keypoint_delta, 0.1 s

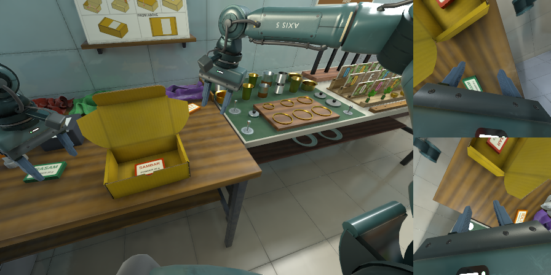R 22 258 453, -20 98 2, -88 -19 43, 50. L -368 321 288, 0 100 0, -38 0 -93, 74. Base. Camera 438, 0 64 77, 100 0 0

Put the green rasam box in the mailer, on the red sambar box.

R500500500 L460509510514500496486500504 B500500500
